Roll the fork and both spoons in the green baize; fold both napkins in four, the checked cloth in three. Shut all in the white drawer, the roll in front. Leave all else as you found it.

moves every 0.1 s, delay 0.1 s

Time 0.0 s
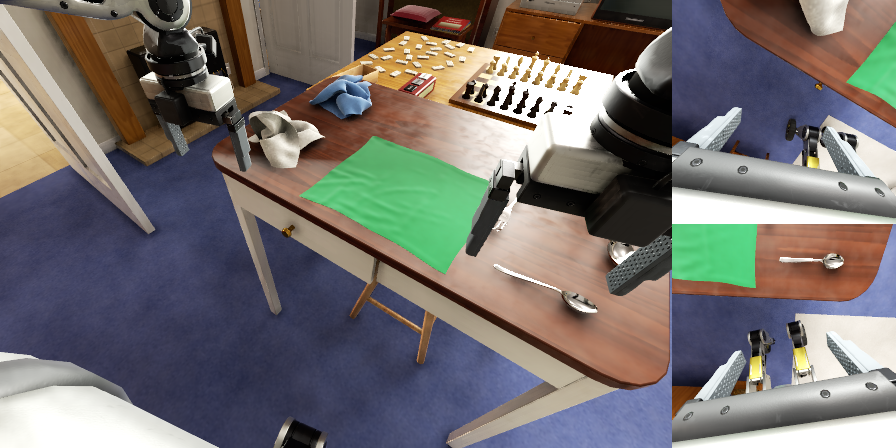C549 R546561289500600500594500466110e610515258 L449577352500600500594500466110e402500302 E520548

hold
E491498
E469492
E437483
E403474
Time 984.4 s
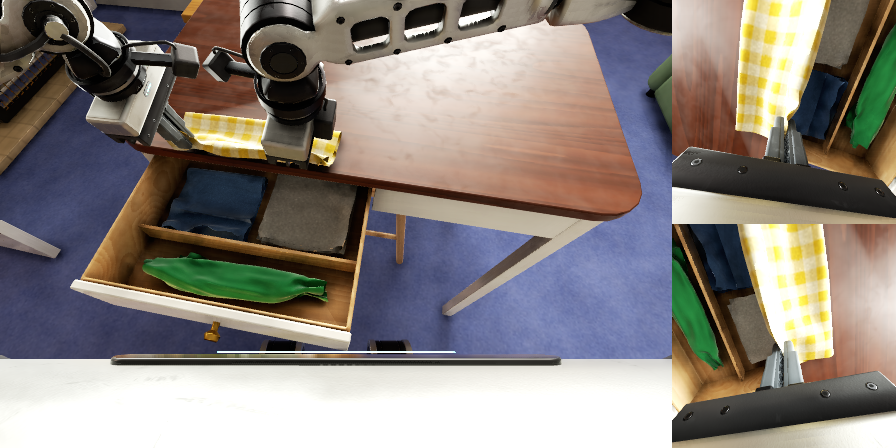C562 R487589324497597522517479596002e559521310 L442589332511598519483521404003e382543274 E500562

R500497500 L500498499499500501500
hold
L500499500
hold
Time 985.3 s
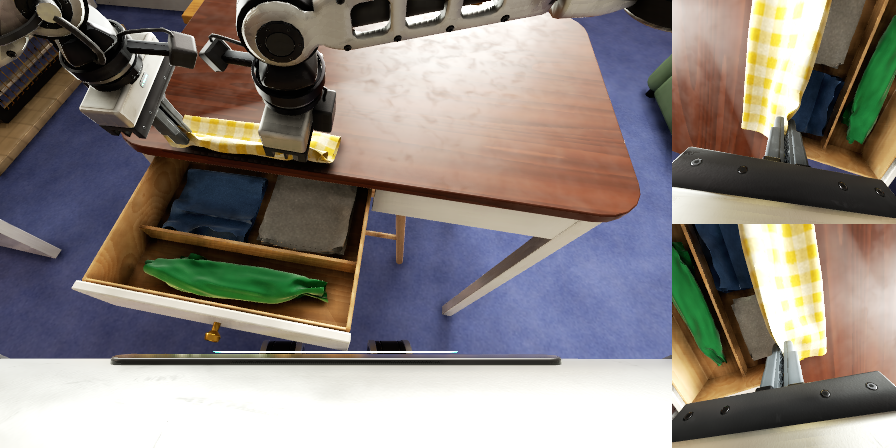C562 R486586323497598520517481597002e560520310 L442586331510598518483519403003e382542275 E500562

R498485490499500500500 L498485490499500500500
R498481487 L498482488
R498480486498500500500 L498480486498500500500
R497480486498500501500 L497479486498500501500
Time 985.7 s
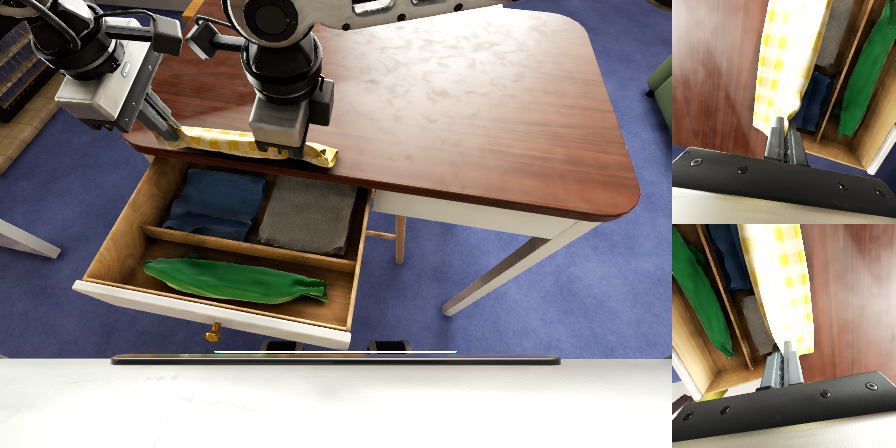C562 R486579319496598519517482597002e559517310 L441579327510598517483518403003e381539273 E500562

R497481486498500501500 L497481486497500501500
R498487488498500500500 L498487488
R499495491 L498496491
R499507496 L499507496
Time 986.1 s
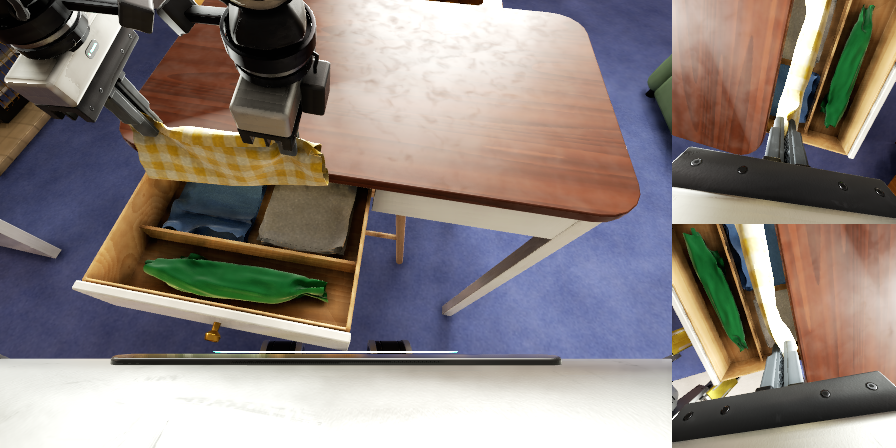C562 R485572313496599516517485597002e559514310 L440572321509599514483515403003e379537272 E500562

R500516500501500500500 L500516500
R501522504502500500500e499507501 L501522504502500500500
R501523507503500500500 L501523507503500499500
R501523508504500499500 L501523508504500499500
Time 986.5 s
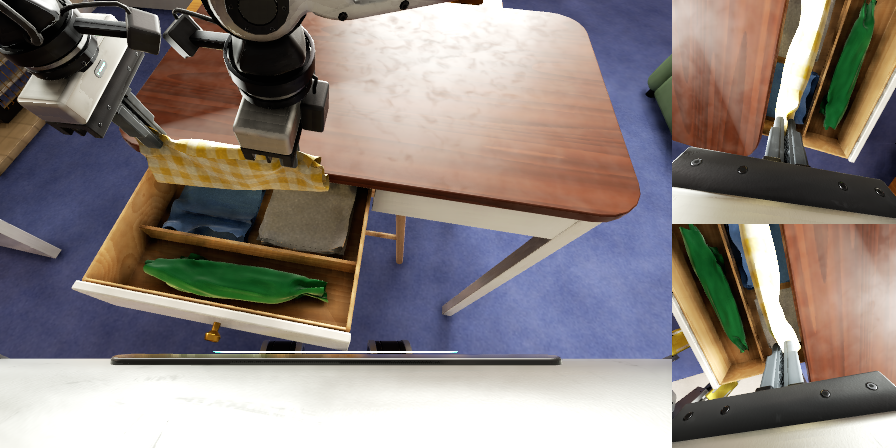C562 R485578313496598517517484597002e559516310 L440578321509599514483516403003e379539271 E500562

R502523510504500499500 L501523510504500499500
R502521511504500499500 L502521511505500499500
R503518511504500499500 L502518511505500499500
R501513508504500500500 L502513508504500500500
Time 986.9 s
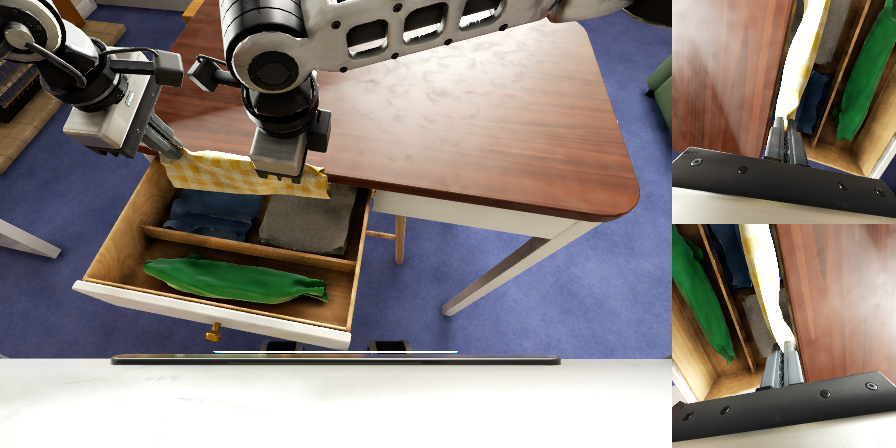C562 R485588318497597523517478596002e558521310 L441588325511597520483522404003e379542269 E500562

R501508505503500500500 L501508505
R501504502 L500503502501500500500
L500501501
hold
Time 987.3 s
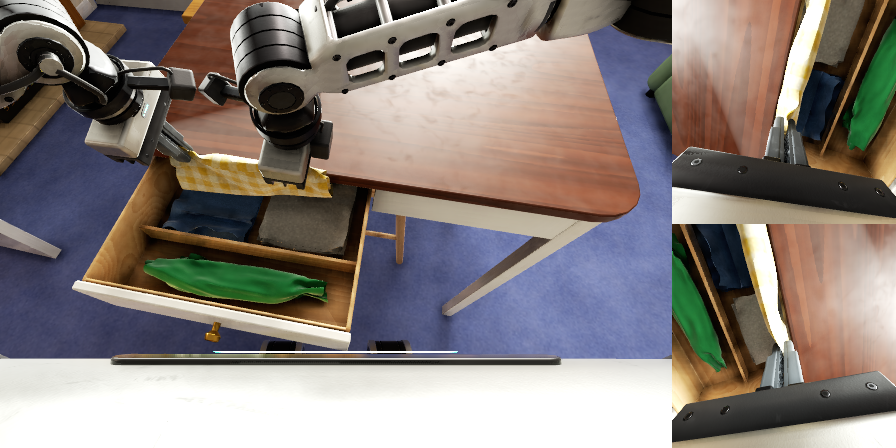C562 R486592320498596527516474595002e557523310 L442592328511596524483526405003e380544269 E500562

hold
hold
hold
hold
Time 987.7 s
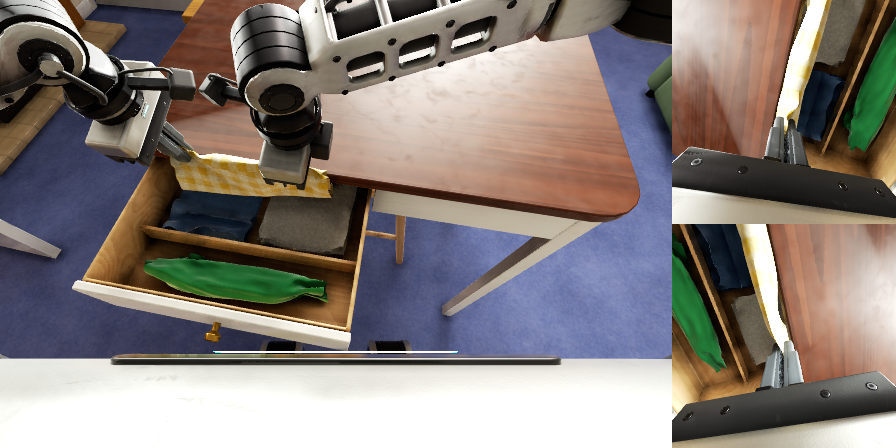C562 R486592320498596527516474595002e557523310 L442592328511596524483526405003e380544269 E500562

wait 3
R500502500 L500502500
R500504500 L500504500501500500500
R500508500501500500500 L500508500
R500511500502500500500 L500512499502500500500
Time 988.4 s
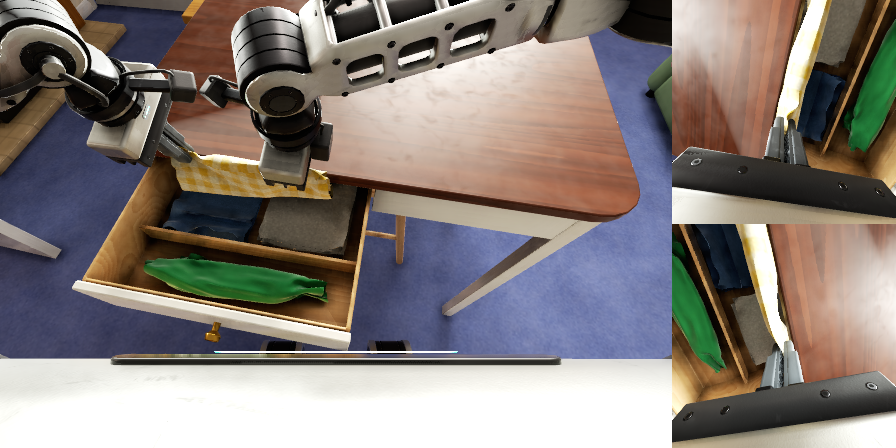C562 R486593320498596527516474595002e557524310 L442593328511596525483526405003e380544269 E500562

R500514500502500500500 L500514500502500499500
R500515499502500500500 L499515500502500499500
R500515499 L499515499
R500515498e496504500 L500515498
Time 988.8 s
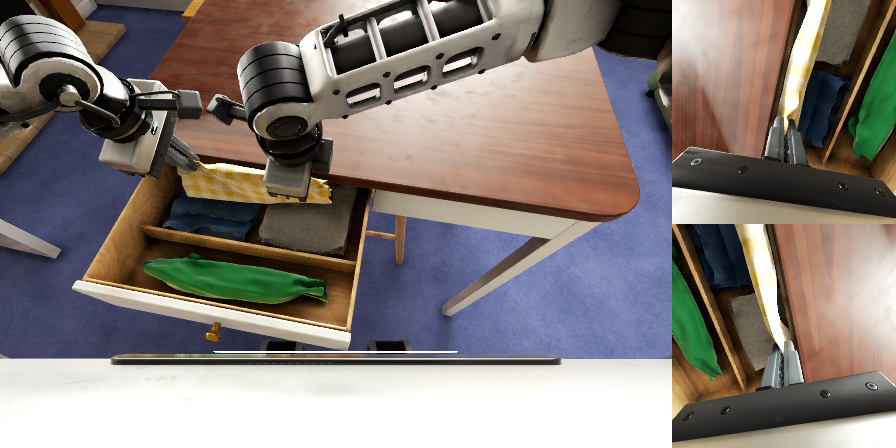C562 R486599320498595530517471594002e556527311 L442599328512595527483529406003e379546267 E500562

R499514495e495504500 L499514495e499501497
R498511493 L499512493
R498511490 L498510490
R498510488 L498511488
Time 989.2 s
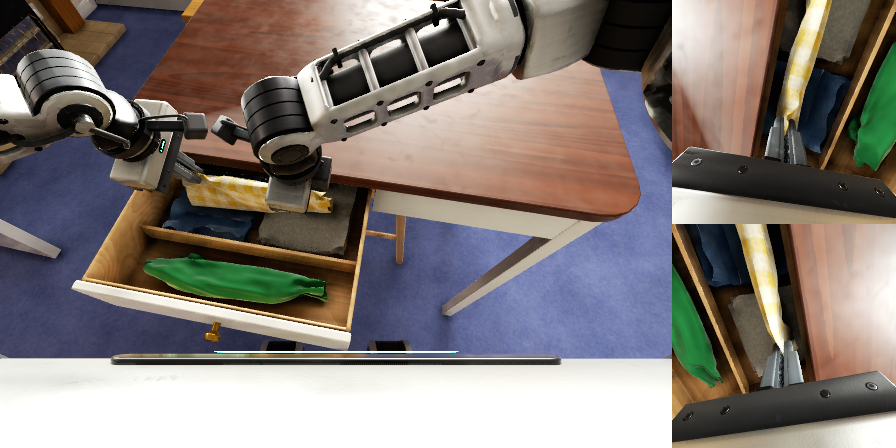C562 R485604318498595530517471594002e554529310 L441604326512595528483529406003e379547266 E500562

R498509487 L497509488
R499509487 L498509487
R498509488 L497509487
R498509487 L498509487
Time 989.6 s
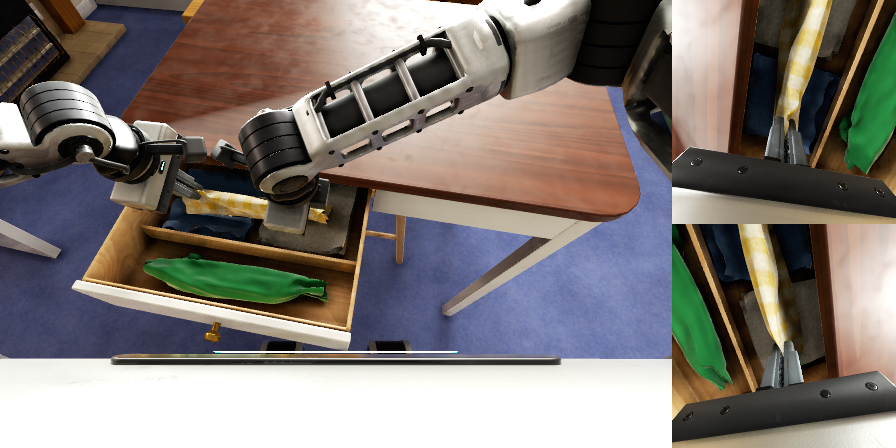C562 R485609312498595530517471594002e552532310 L440609320512595527483529406003e377546261 E500562

R498508486 L497508487
R498507487 L498507487
R497507486 L498506486
R497506486 L497506486
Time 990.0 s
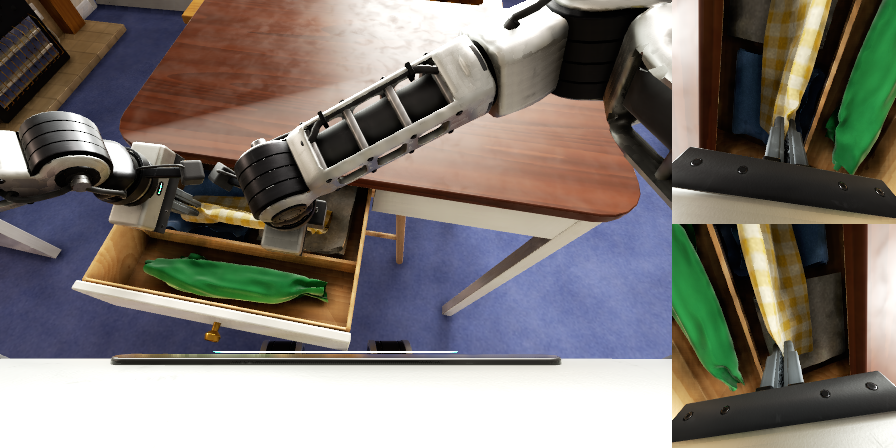C562 R484612307498595530517471594002e550535310 L439612315512595527483529406003e375546258 E500562

R498505487 L497505487
R498504488 L498504488
R498503491 L499503491
R499502494 L499502494
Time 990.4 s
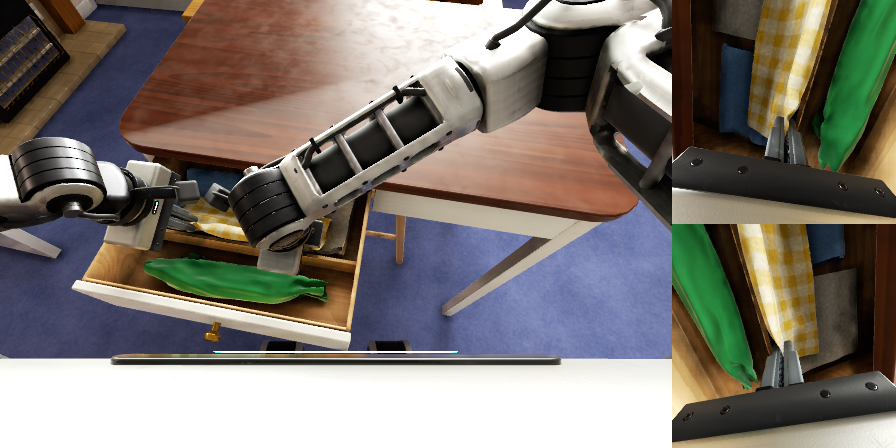C562 R483614302498595530517471594002e547537309 L438614309512595527483529406003e374544255 E500562

L499501497
hold
hold
hold
R500499500500500499521 L500500500500500500521
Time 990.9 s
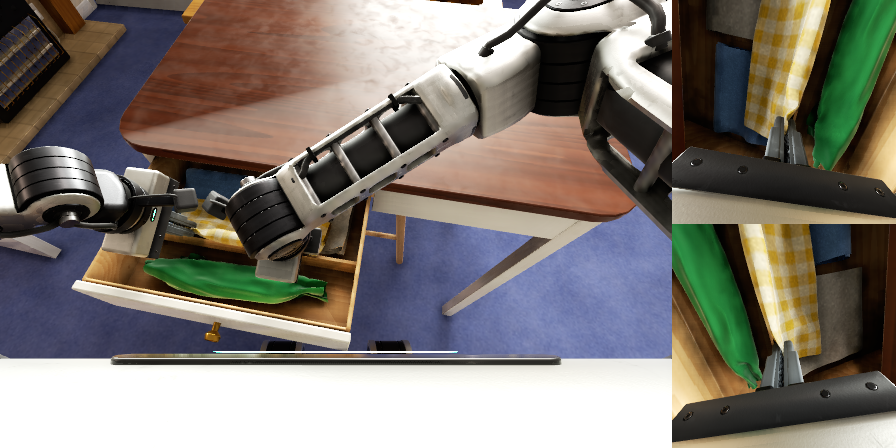C562 R482615300498595530516471594002e546538309 L438615308512595527483529406003e374544253 E500562

hold
R500500500
hold
hold
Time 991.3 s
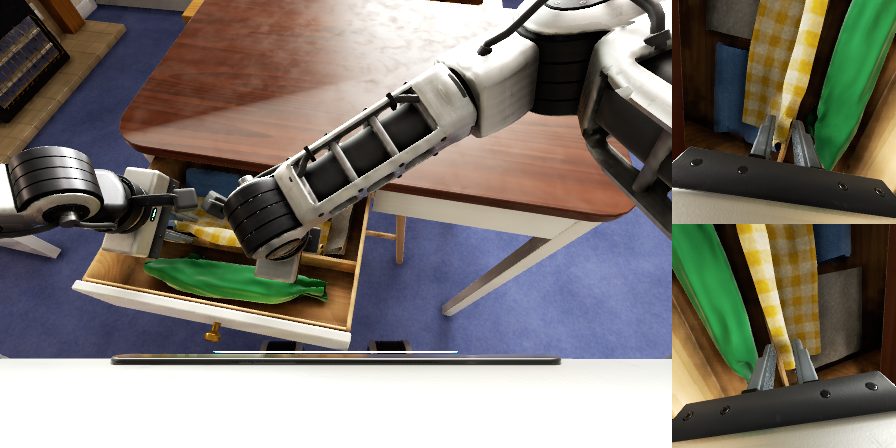C562 R482615300499595530516471594023e546538309 L438615308512595527483529406024e374544253 E500562

hold
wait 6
R499499498 L500499499
R499498496 L499498496
R499496493 L499496493
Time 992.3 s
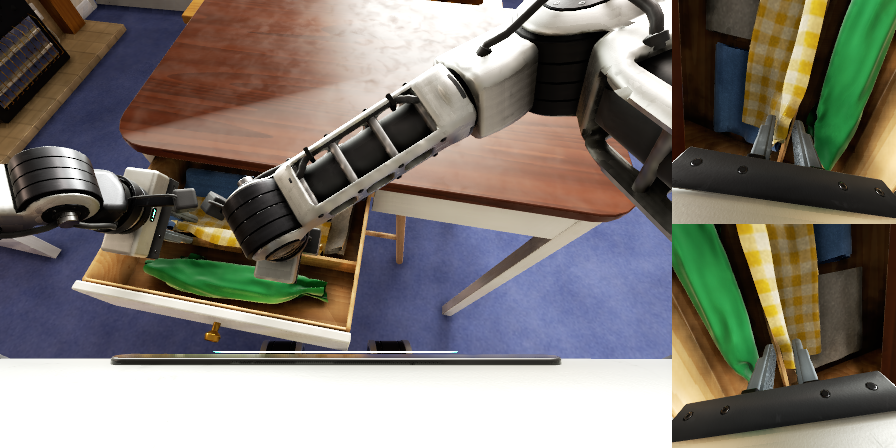C562 R482615299499595530516471594023e546538309 L438615307512595527483529406024e373543253 E500562

R499494491 L499494491
R498492490498500501500 L498492490498500501500
R498490490e499494501 L498491490
R499489493497500500500e499492501 L498489493498500500500
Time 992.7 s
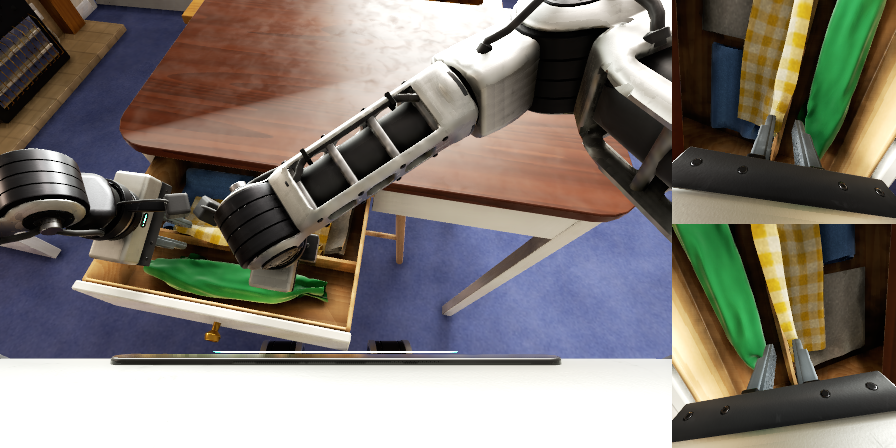C562 R482612296498596528517473595023e545537309 L437612303512596526483528405024e372541251 E500562

R498487494497500500500 L498487495497500500500
R499486497497500501500 L500486497497500501500
R500486499 L500486499497500501500
R500487500498500500500 L500487500497500500500
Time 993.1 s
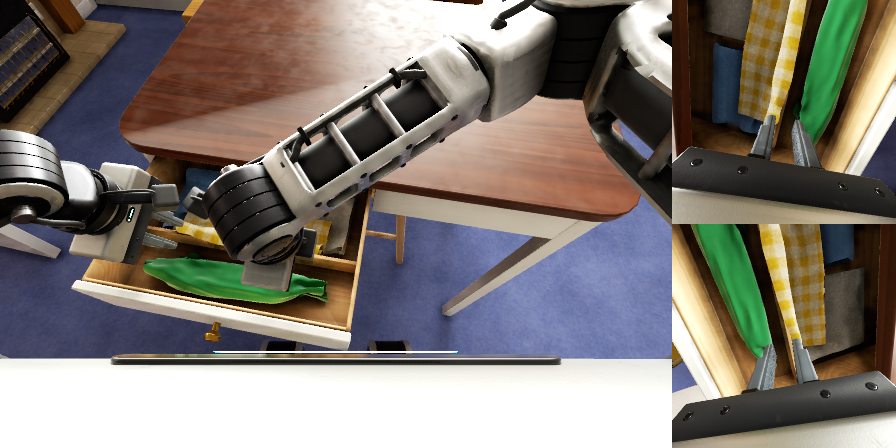C562 R481606294497597524517476596023e546534310 L437606301511597522483524404024e372539250 E500562

R500488500498500500500 L500488500498500500500
R500491500498500500500 L500491499
R500495500 L500494500499500500500
hold
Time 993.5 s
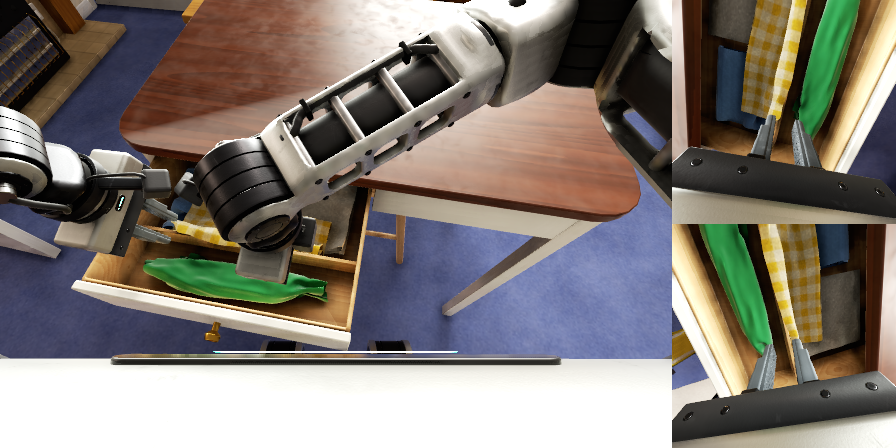C562 R481601293497598522516479596023e547531310 L437601301511597520483521404024e372537251 E500562

R500499501
hold
R500500500
R500500500500500500536 L501500500500500500536
R500500501500497500500 L501500501500503501500
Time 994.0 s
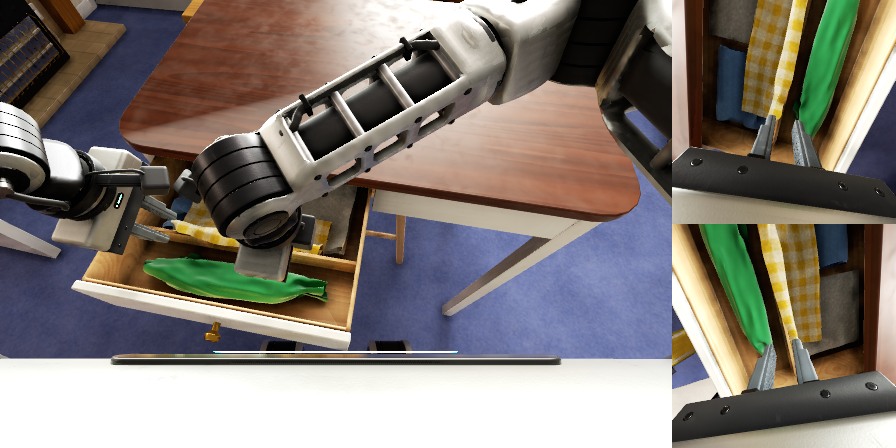C562 R481601294497598522516479596023e547531310 L437601301511598519483521404026e372538251 E500562

R501500503500493498500 L501500503501508502500
R501501506500486496500 L501500506502514504500
R501500508500479495500 L502500508502520505500
R501500510500475494500 L503500510502525506500
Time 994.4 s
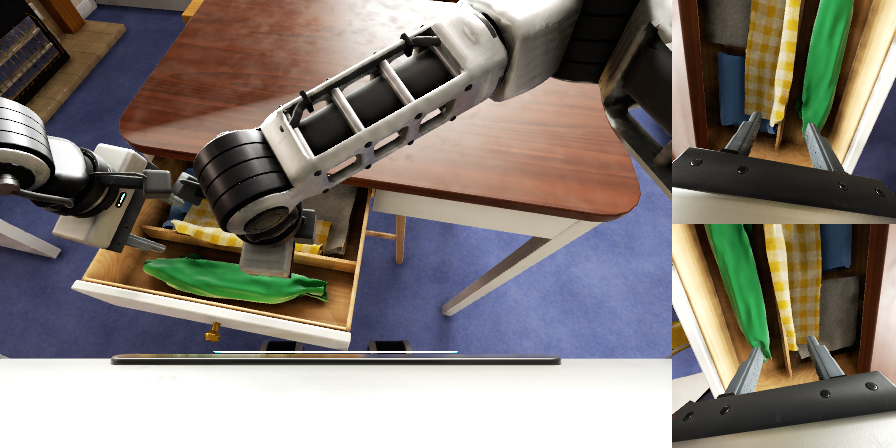C562 R481601295498598521505479598059e548530310 L437601303510598520471522407060e372539252 E500562

R502500511500473493500 L504500511502527506500e503503512
R501500511500473493500 L504500510503527507500
R502500511500473493500 L503500511503527507500
R502501511500472493500 L503501511503528506500
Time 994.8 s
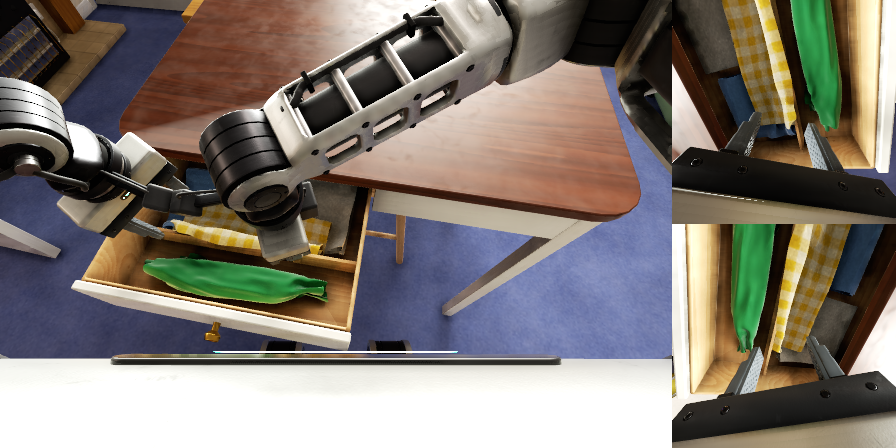C562 R482601299499598521465480592059e548527310 L439601307508598519436520426060e374540258 E500562

R502503511500472493500e499491500 L503503511502528506500
R502506512500472493500 L504506511502528507500
R501509512500472493500 L504509512502527507500
R502511513500472493500 L504511512502527507500
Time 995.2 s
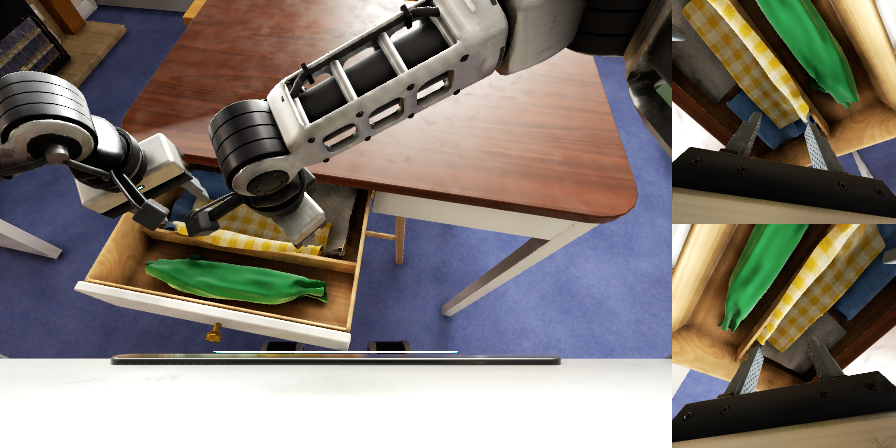C562 R483604305500598521429486569059e548525310 L440604312507598519410514459060e376543262 E500562

R501511513499473493500 L504510513502527507500
R502512512499474493500 L504512512502526507500
R502513511499477494500 L504513511502523506500
R502515509500483495500 L503515509502517504500
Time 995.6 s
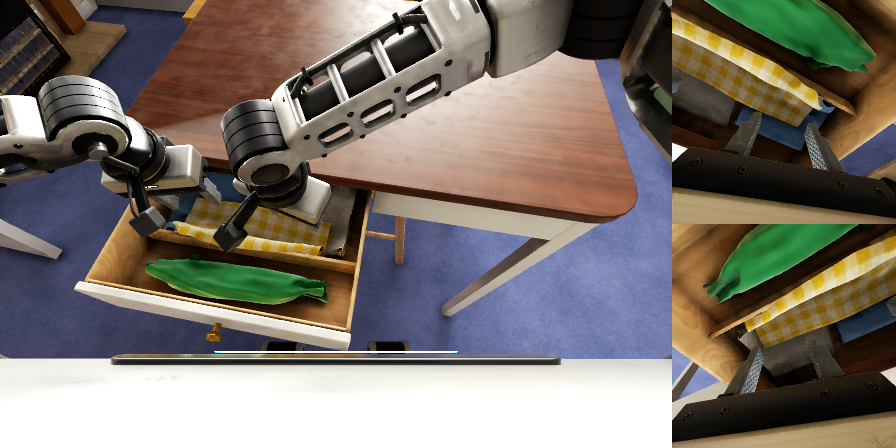C562 R484609311503598520405497531059e547526310 L442609318504598520400503503060e380547269 E500562

R501518506500489497500 L502518506501511502500
R500520504500494499500 L501521504500506501500
R500521503 L501522503
R501520503 L501520503
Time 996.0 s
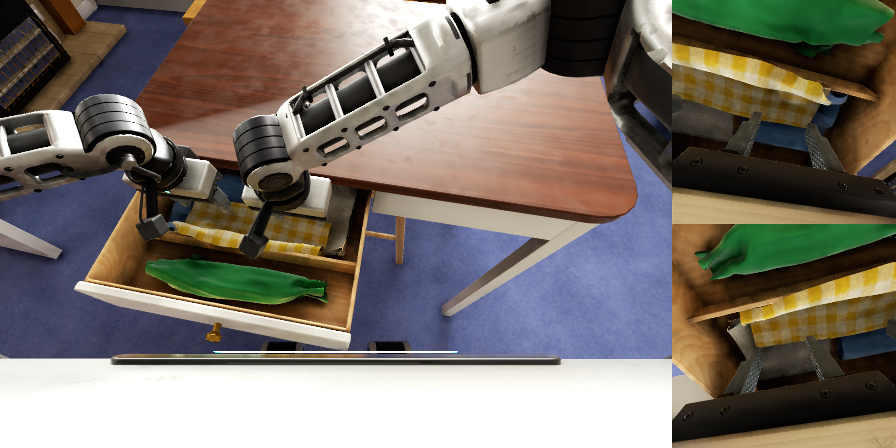C562 R484617313504598520401500517059e545531310 L443618320504598520402500518060e382551270 E500562

R501518502 L500518502
R500514502 L500513501
R500509501 L500508501
L500504500
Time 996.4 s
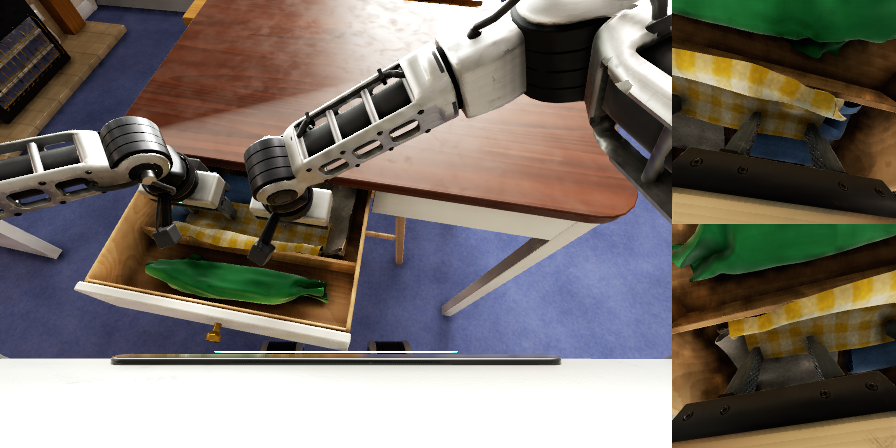C562 R484624314504598520401500517059e545535309 L443624321504598520402500517060e383553270 E500562

L500501500
R500500500
hold
hold
hold
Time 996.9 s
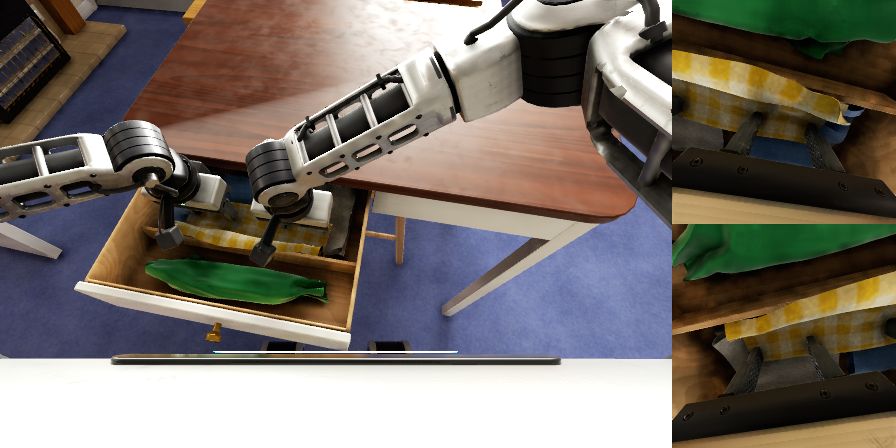C562 R484625314504598520401500517059e545535309 L443625321504598520402500517060e384554270 E500562

L500501500
R500501500
R500503500 L500503500
R500504500 L500504500
R500504500 L500504500
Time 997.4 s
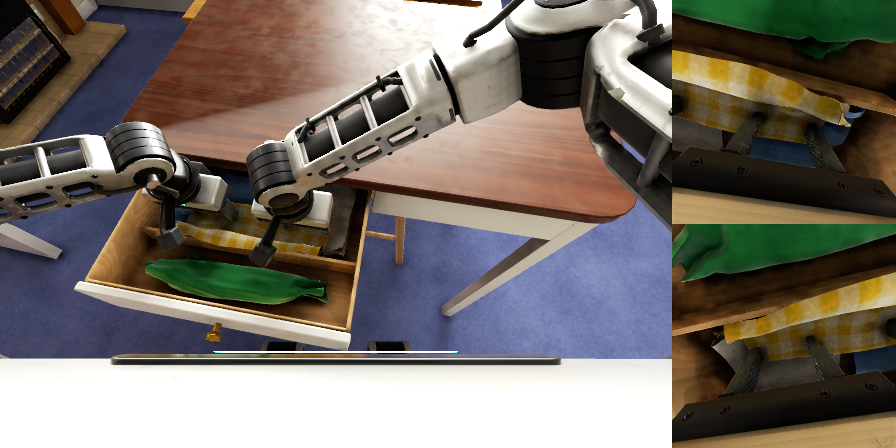C562 R484626314504598520401500517059e544536309 L443626321504598520402500517060e384554270 E500562

R500504500 L500503500
L500503500
R500502500
hold
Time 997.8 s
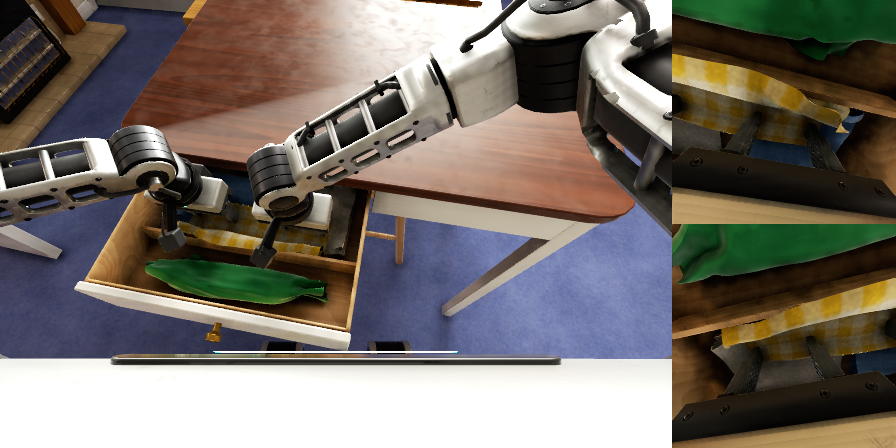C562 R484627314504598520401500517060e544537309 L443627321504598520402500517060e384554270 E500562

R500502501
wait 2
R500502502501500500500
R501502504502500500500
R501501506503500500500
R501501506503500500500
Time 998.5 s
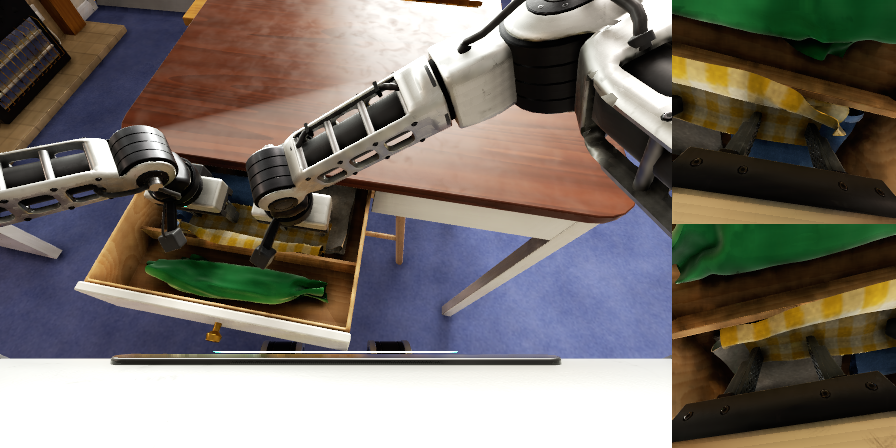C562 R484627315504598522401500517060e544537309 L443627321504598520402500517060e384554270 E500562

R501501505503500500500
R501501505503500500500
L500502502502500500500
L501501504503500500500
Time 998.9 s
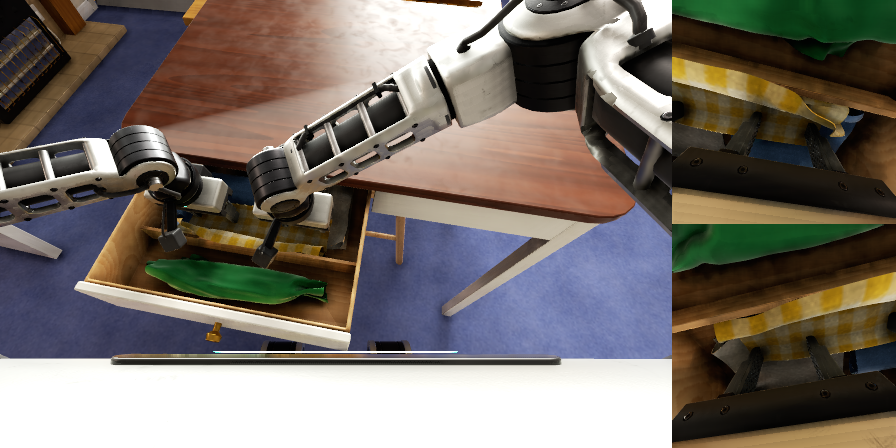C562 R485627316504597526401500517059e543536309 L443627321504598520402500517060e384554270 E500562

L501501506504500499500
L501501508505500499500
L501501508506500499500
L502501508506500499500
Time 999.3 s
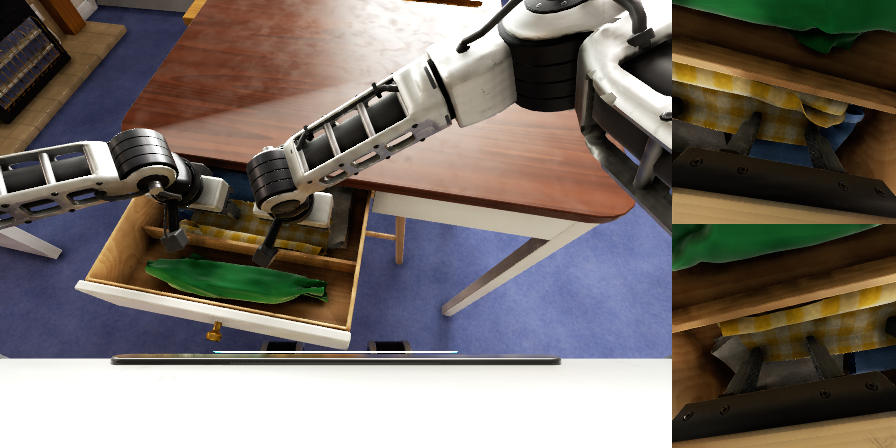C562 R485627317505596526401500517059e543536309 L444627324504596527402500517060e384555270 E500562

L501501507504500499500
R500502501 L500501506503500499500
R501501503502500499500 L500501504
R501501506504500499500
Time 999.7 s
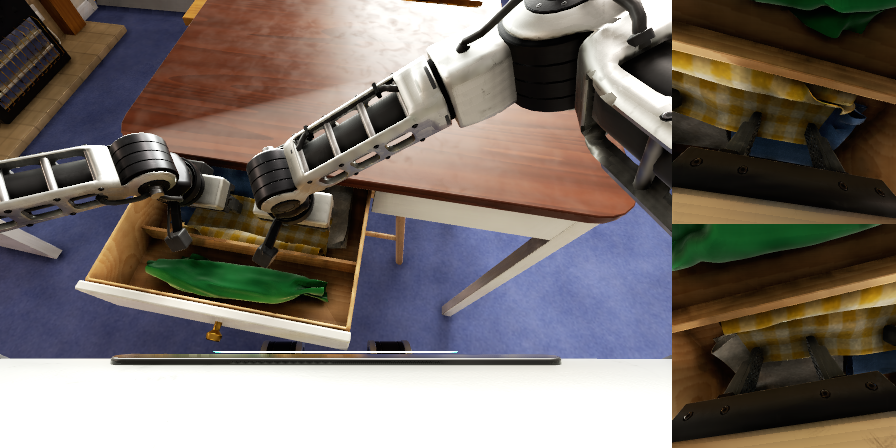C562 R485627317505596526401500517060e543536309 L444627327506594532402500518060e384555269 E500562

R502501510507500499500
R502501512509500499500
R502501511508500499500
R502501509506500499500 L500502501501500500500
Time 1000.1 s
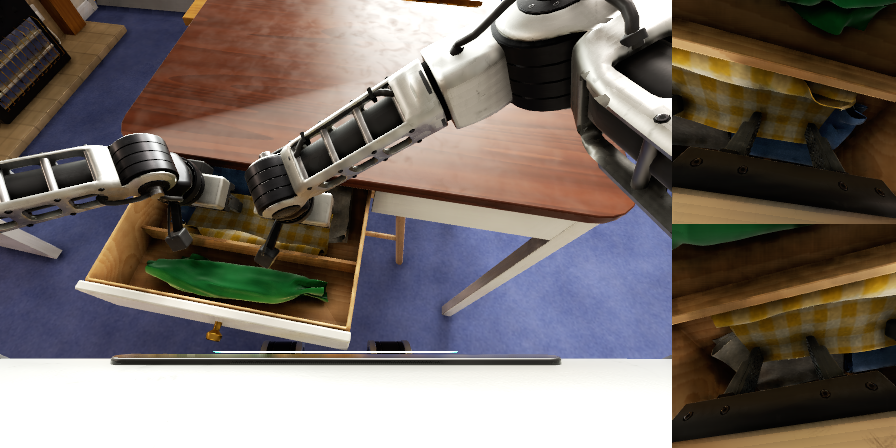C562 R485627321506593536401500517060e541536309 L444627327506594532402500518060e384555269 E500562

R501501506 L500502503502500500500
L501501505504500499500
L501501506505500499500
L501501506505500499500
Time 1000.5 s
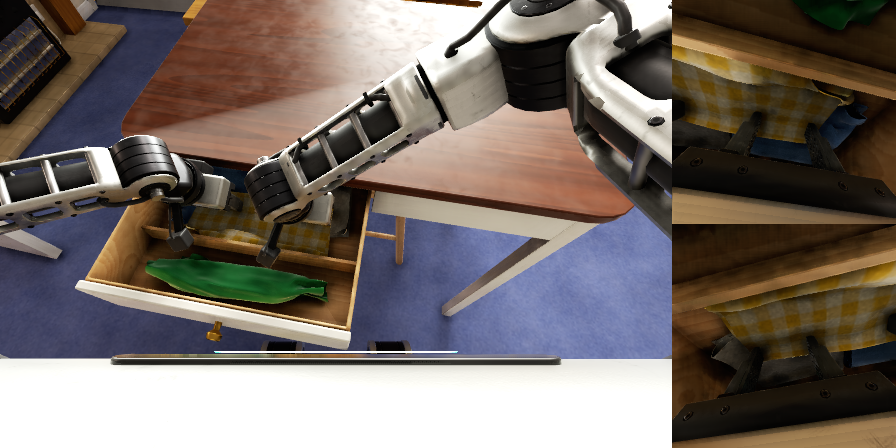C562 R485626322507592539401500517060e541536309 L444627328506593535402500517060e384556269 E500562

hold
hold
hold
hold
L500501503502500500500
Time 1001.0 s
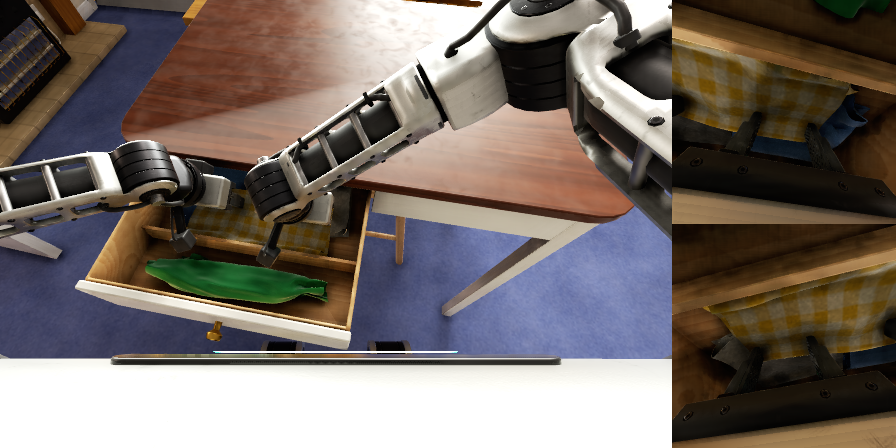C562 R485626322507592539401500517060e541536309 L445626329507592540402500517060e384556268 E500562

L500501505504500499500
L501501506505500499500
R501501501501500500500 L501501506504500499500
R501501503502500500500 L501501504503500500500
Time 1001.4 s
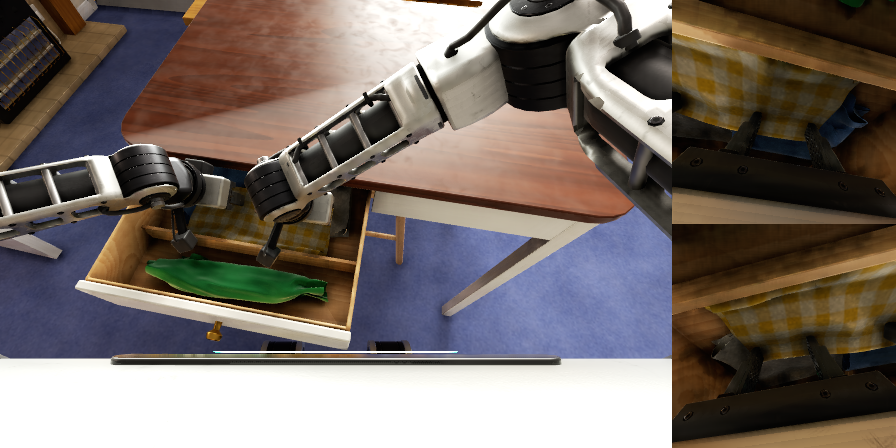C562 R485626322507592539401500517060e541536309 L445626331508590544402500517060e384556268 E500562

R501501505504500499500e500507499
R502501509507500499500e502510499
R502501511508500499500e501507499
R502501509507500499500e500506499
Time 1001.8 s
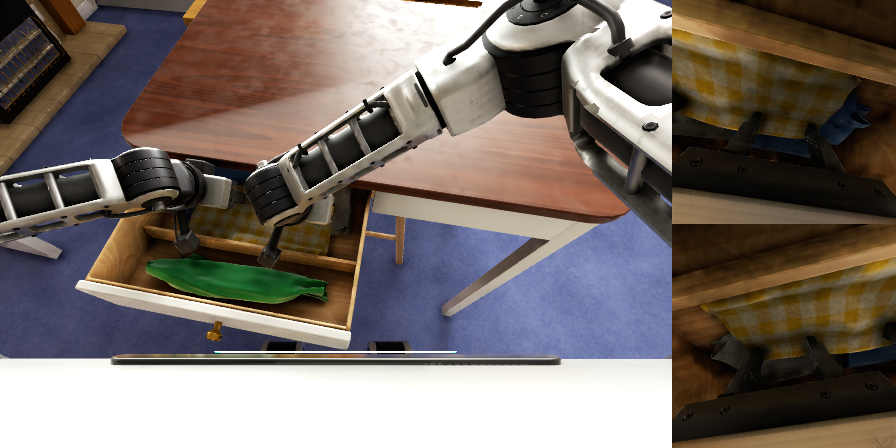C562 R486626325508588546401500517059e541538308 L445626332508588546402500518060e384557268 E500562

R501501507506500499500e501506499
R501501504e501506499 L500501503502500499500
L500501506504500499500
L501501508506500499500
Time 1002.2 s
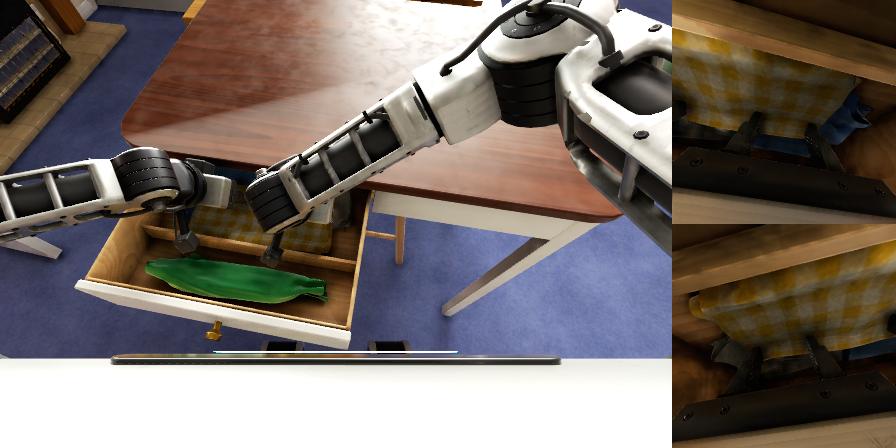C562 R486626327509585552401500517059e541540308 L445626332508588547402500518060e384557267 E500562

L502501510508500499500
L502501509508500498500
R500501501501500500500 L501501507506500499500
R501501503502500500500 L500501504
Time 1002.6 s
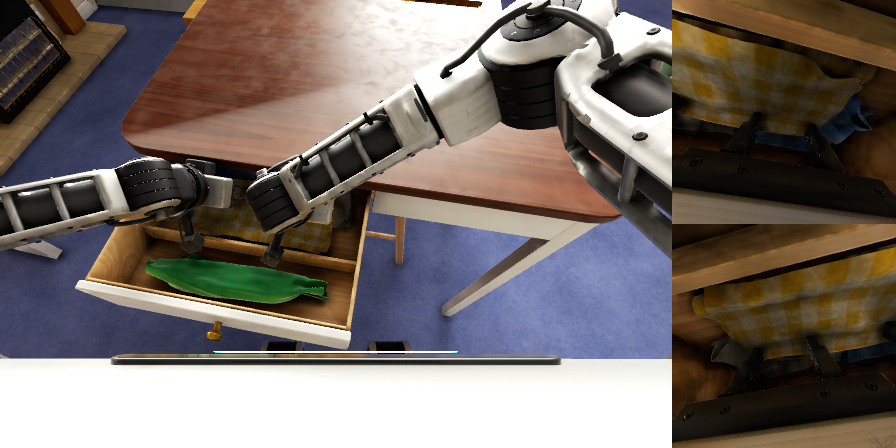C562 R486626327509585552401500517059e541540308 L446626336510582557402500518060e384559266 E500562

R501501505504500500500e501506499
R501501506505500499500e501506499
R501501506505500499500
hold
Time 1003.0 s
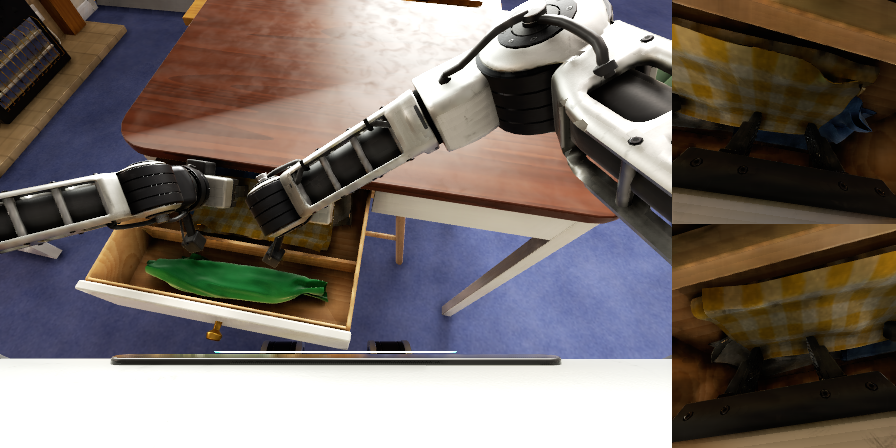C562 R487626329510582557401500517059e541542308 L446626337510581558402500518060e384559266 E500562

R501501502
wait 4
R500500500 L500500500
R500499499 L500499499
R500496497 L499496497
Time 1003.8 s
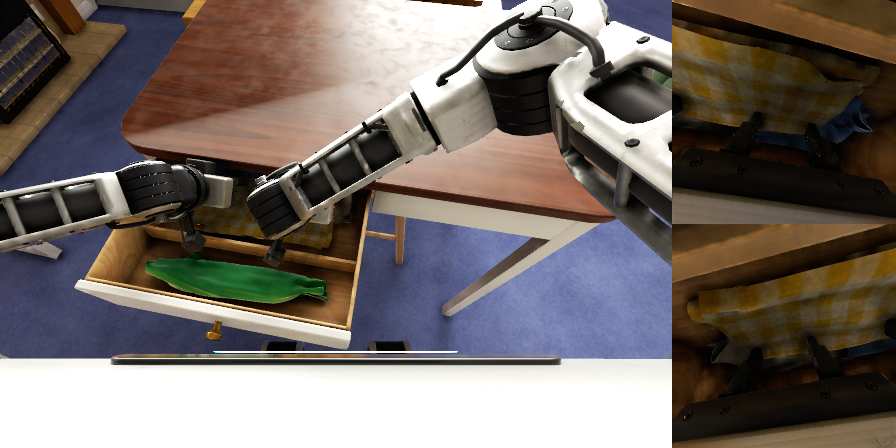C562 R487626329510581558401500517059e541541308 L446626337510581558402500518060e384559266 E500562

R499492495499501500500 L499492494499499500500
R498488490497501501500 L498489490497498499500
R497486485494502503500 L497486486494498499500
R497484480492503504500 L495484480491497500500e492484498
